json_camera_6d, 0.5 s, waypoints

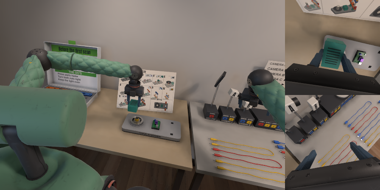R 570 72 789, 36 66 66, 71 26 -65, 110. L -55 56 977, -6 86 50, 98 16 -15, 55. Base. Camera 679, 6 -86 -50
{"right": {"position": [0.570, 0.072, 0.789], "rotation": [0.603, -0.704, 0.376, 0.713, 0.265, -0.650], "gripper": 0.110}, "left": {"position": [-0.055, 0.056, 0.977], "rotation": [0.207, -0.479, 0.853, 0.976, 0.159, -0.148], "gripper": 0.055}, "base": [0.000, 0.000, 0.000]}

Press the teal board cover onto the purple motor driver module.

{"right": {"position": [0.570, 0.072, 0.789], "rotation": [0.603, -0.704, 0.376, 0.713, 0.264, -0.649], "gripper": 0.110}, "left": {"position": [0.075, 0.100, 0.929], "rotation": [0.208, -0.481, 0.852, 0.976, 0.156, -0.150], "gripper": 0.045}, "base": [0.000, 0.000, 0.000]}
